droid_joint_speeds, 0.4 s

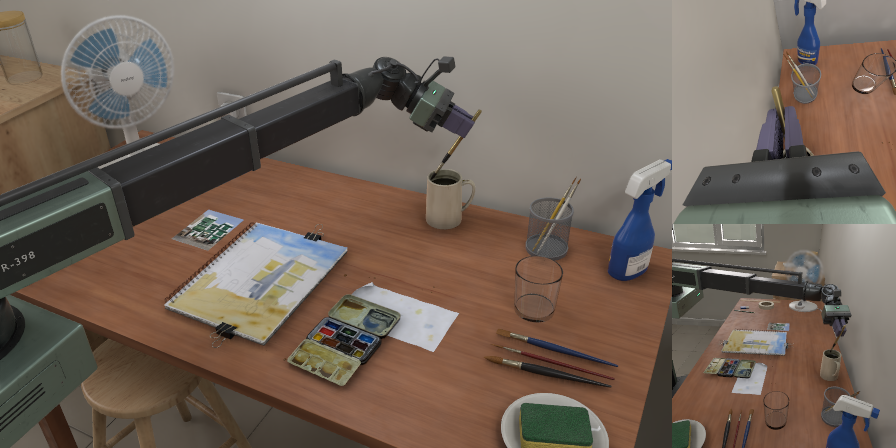R joints 18 228 228 -59 -66 -104, 893 -420 229, 15 -87 -47, -99 -17 1, 7. Torso joints 595. Camera -287 -833 839, 71 44 -56, 49 -87 -6

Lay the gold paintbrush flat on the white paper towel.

[0.00, 0.000, 0.000, 0.00, 0.00, 0.00, 0.95, 0.083]
